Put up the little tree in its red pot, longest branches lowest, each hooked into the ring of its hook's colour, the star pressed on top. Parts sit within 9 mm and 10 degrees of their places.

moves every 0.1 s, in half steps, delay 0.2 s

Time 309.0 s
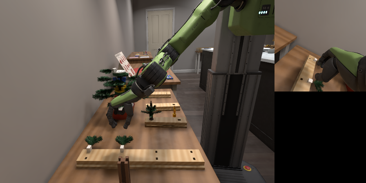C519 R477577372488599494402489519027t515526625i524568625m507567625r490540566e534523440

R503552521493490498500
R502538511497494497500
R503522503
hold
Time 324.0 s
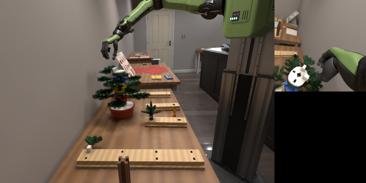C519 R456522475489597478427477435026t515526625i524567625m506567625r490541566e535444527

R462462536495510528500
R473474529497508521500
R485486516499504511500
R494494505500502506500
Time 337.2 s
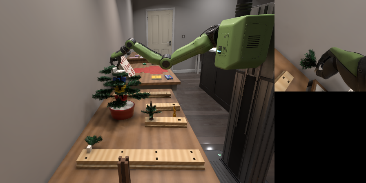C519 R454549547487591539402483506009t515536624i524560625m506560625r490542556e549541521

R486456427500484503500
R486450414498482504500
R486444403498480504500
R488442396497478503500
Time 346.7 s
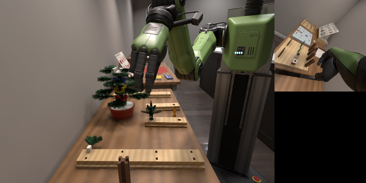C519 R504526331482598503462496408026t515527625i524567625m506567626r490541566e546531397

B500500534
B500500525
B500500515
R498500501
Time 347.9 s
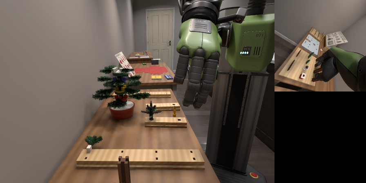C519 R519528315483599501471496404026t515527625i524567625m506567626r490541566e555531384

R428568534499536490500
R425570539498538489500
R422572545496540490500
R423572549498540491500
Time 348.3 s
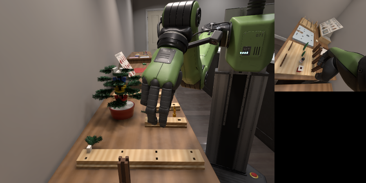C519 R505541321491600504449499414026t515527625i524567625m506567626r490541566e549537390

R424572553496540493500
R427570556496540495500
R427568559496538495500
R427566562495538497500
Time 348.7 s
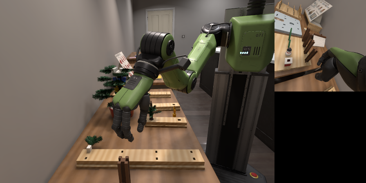C519 R490557331499600503426501433026t515527625i524567625m506567626r490541566e542544400

R429562565493538498500
R430562569494538500500
R432556574494536500500
R433554575494536502500
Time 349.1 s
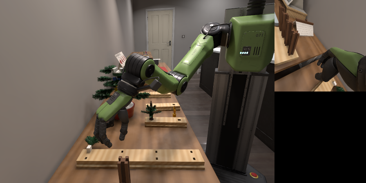C519 R475570344501600499410501456026t515527625i524567625m506567626r490541566e537549410

R434550579493536504500
R434550582493536504500
R437546582494534505500
R440542580494530505500
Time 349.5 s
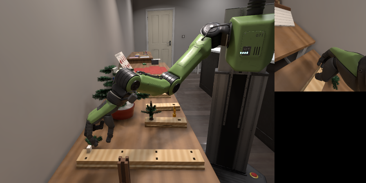C519 R461582360499600494402498481026t515527625i524567625m506567626r490541566e532552422

R446534572494526505500
R454530562494524505500
R464526547495518504500
R474522534497512503500
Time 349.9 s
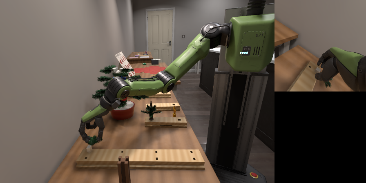C519 R449590375494599490400494502026t515527625i524567625m506567626r490541566e528553432

R486514518498506501500
hold
hold
R501498502
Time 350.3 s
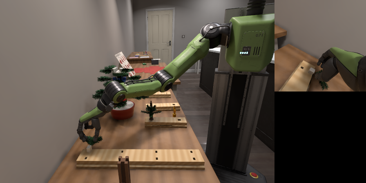C519 R444594381492599488401493510026t515527625i524567625m506567626r490541566e527553435

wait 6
R502500499
hold
hold
hold
R499506487499498498500
R497514476497498497500
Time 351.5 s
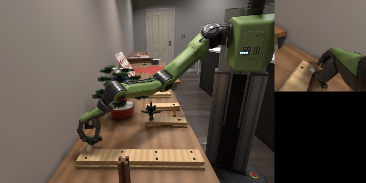C519 R444594381492599488401493510026t515527625i524567625m506567626r490541566e527553435

R496522474495498497500
R498526480496498498500
R499526487497498497500
R499522496499498498500
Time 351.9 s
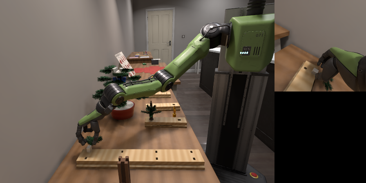C519 R443597377494599486400495509026t515527625i524567625m506567626r490541566e527552432

hold
R500504500
hold
R502500499t500506500i499496500m500495500
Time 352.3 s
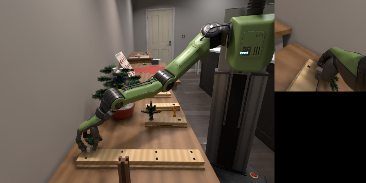C519 R443602376496599485400497507026t515527625i524567625m506567626r490541566e528551429

Rt500507500i499495500
Ri500495500m500494500
Rt500506500i500495500m500494500
Rt500506500i500495500m500494500
Rt500506500i500495500m500499500
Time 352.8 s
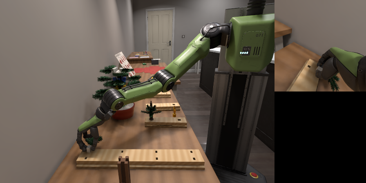C519 R443602376496599484400497507015t515533625i523563625m506563626r490541566e528551429

Rt501505498i500498499m500497498
Rt501513495i499495498m500494497r500500498
Rt502520492i498492496m499490495r500500497
Rt502522491i498490496m499489495
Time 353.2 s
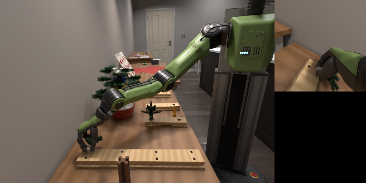C519 R443601376496599484400497507011t515535626i524560626m506561626r490541566e528551429

R500496500t502521492r500500497
R500488500t502520492r500500497
R500478500
R500472500501500502500r500500497
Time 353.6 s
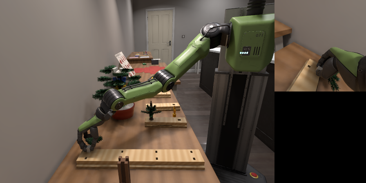C519 R443602376496599484400497507009t515536624i524560625m506560625r490541563e528551429

R500470500
R501470502501502502500
R503468503r500501498
R509462511502506499500
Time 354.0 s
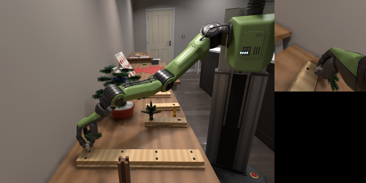C519 R443596376495599485400496507009t515536624i524560625m506560625r490541559e527551430

R518458521503512497500
R529468530503514497500r500501499
R530480535503516497500
R520492523
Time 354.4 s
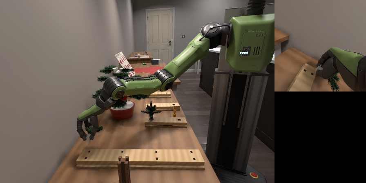C519 R445589378494599487401496512009t515536624i524560625m506560625r490542557e526551433

R507496508502504499500
hold
hold
hold
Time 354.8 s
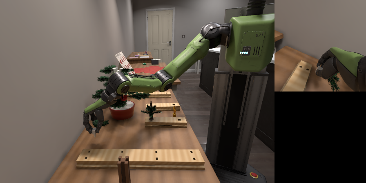C519 R449586383494599489402497520009t515536624i524560625m506560625r490542556e527553437

R502496499
R502486499e500486500
R500476500e500474500
R500466500e500464500
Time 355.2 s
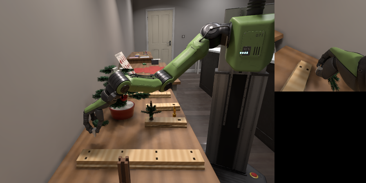C519 R450586383495599489402497520009t515536624i524560625m506560625r490542556e527553437

R501458502e500460500
R500450500e500456500
R500448500e499454498
R500450500e499454498
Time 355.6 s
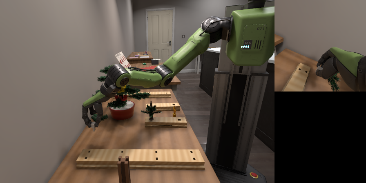C519 R450578383494599489402497520009t515536624i524560625m506560625r490542556e527547437

R500452500e500456500
R501458502e500458500
R501458502e500458500
R500456500e500456500
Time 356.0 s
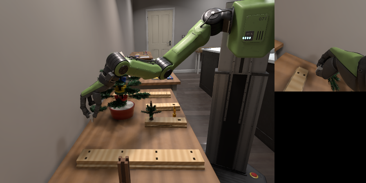C519 R449567383494599489402497520009t515536624i524560625m506560625r490542556e527537437

R500454500e499456498
R502458499e500458500
R502460499e500458500
R500458500e500458500
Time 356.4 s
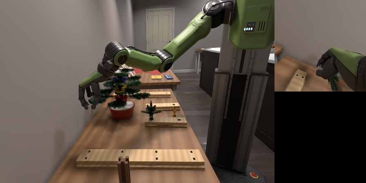C519 R449558383494599489402497520009t515536624i524560625m506560625r490542556e527528437

R500458500e500458500
R501456502e500458500
R500456500e500456500
R500456500e500456500
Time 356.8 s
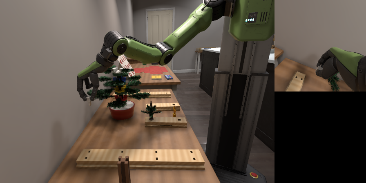C519 R449549383494599489402497520009t515536624i524560625m506560625r490542556e527519437

R500458500e500458500
R502458499e500458500
R501458502e500458500
R501456502e500456500
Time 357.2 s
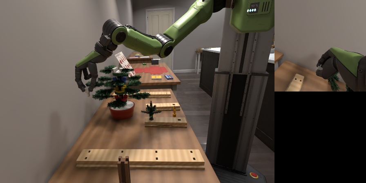C519 R449540383494599489402497520009t515536624i524560625m506560625r490542556e527510437

R500454500e500456500
R500456500e500458500
R500460500e500458500
R500468500e503460500
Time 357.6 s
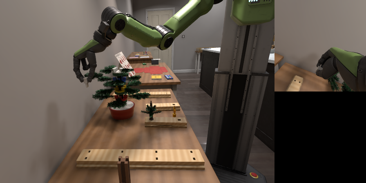C519 R449531383494599489402497520009t515536624i524560625m506560625r490542556e527501437

R502478499e503470500
R502488499e501484502
hold
hold
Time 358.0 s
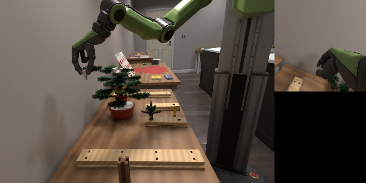C519 R450525383495599489402497520009t515536624i524560625m506560625r490542556e527493437

hold
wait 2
B500500492
Rt501519493r500501499 B500500476
R500500503 B500500458
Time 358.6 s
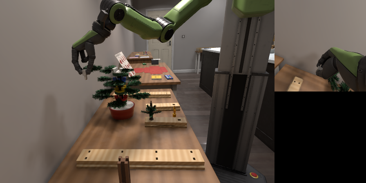C519 R450525383495599489402497519009t515536624i524560625m506560625r490542556e527492437

R498500507 B500500444
B500500435
B500500430
R502498499 B500500429
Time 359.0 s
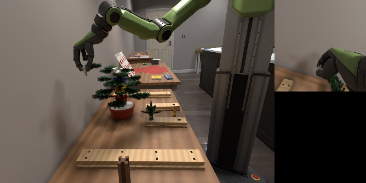C519 R443525403493599490405497530009t514536624i524560625m506560625r490543556e526492449

B500500434
B500500443
B500500456
B500500472
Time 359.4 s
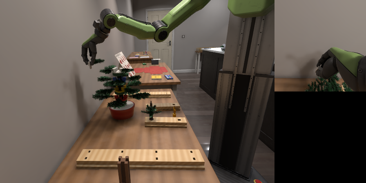C519 R438525443491599491413497548009t514536624i524560625m506560625r490543556e528492471

R502498496
R500498494
hold
hold
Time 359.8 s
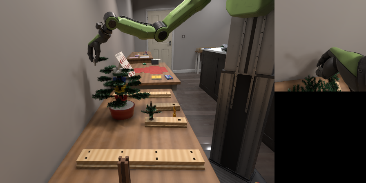C519 R438525462490599492417497556009t514536624i524560625m506560625r490543556e531492481

R501500502
hold
hold
hold
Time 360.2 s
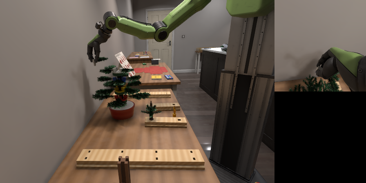C519 R438525460491599492417497556009t514536624i524560625m506560625r490543555e530492481

R522496510501506502500
R547494523503514500500
R573492534506520500500
R590490538507524502500
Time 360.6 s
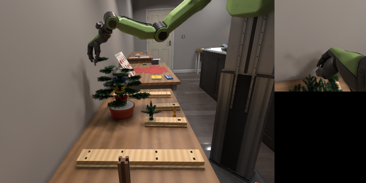C519 R439525461490599492418496557009t514536624i524560625m506560625r490543555e531493482

R605494535507524502500
R613500531508522501500
R603512524506518498500
R588522516505514493500
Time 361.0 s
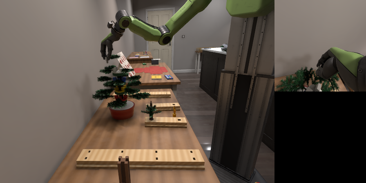C519 R457523468488599498428493569009t514536624i524560625m506560625r490543555e539498495

R561532505502510493500
R537534497499506493500
R516524494
hold
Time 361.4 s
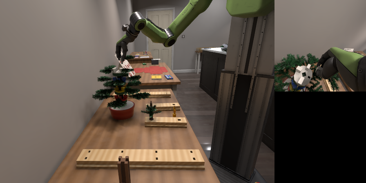C519 R476527472490599502435492576009t514536624i524560625m506560625r490543555e547502503

hold
hold
hold
hold
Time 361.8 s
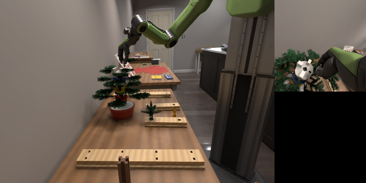C519 R478530472492600501436494576009t514536624i524560625m506560625r490543555e549503503

hold
R491506492496498501500
R482512486494496502500
R482516486494496502500
R489518491496498501500
R495514494
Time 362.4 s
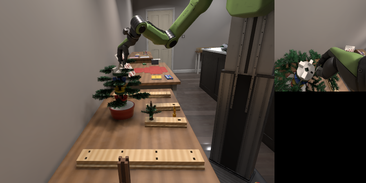C519 R476531470491600499435495576009t514536624i524560625m506560625r490543555e549503502

R499510498
R500510500498500501500
R500514500
R502510499
